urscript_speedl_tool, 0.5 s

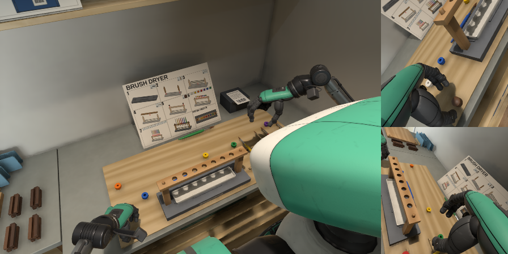R 221 513 599, -22 97 -11, -92 -17 34, 47, tips 15 16 124, 24 78 125, 6 78 125, -10 41 66, -21 39 59. L -221 697 317, -1 100 0, -8 0 -100, 47, tips 15 -16 124, 24 -77 125, 6 -78 125, -10 -41 66, -22 -39 60. Base. Camera 763, -3 66 75, 100 5 0

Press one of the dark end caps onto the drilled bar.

speedl(in_tool([-0.001, 0.000, -0.001, 0.00, 0.00, -0.01]), a=5) # right
rq_move(131) # right
set_thumb([0.000, 0.000, 0.000]) # right
set_index([0.000, 0.000, 0.000]) # right
set_middle([0.000, 0.000, 0.000]) # right
set_ring([0.000, 0.000, 0.000]) # right
set_little([0.000, 0.000, 0.000]) # right
speedl(in_tool([-0.002, 0.000, 0.016, 0.00, 0.00, 0.00]), a=5) # left
rq_move(131) # left
set_thumb([0.000, 0.000, 0.000]) # left
set_index([0.000, 0.000, 0.000]) # left
set_middle([0.000, 0.000, 0.000]) # left
set_ring([0.000, 0.000, 0.000]) # left
set_little([0.000, 0.000, 0.000]) # left
set_base([0.000, 0.000, 0.000])
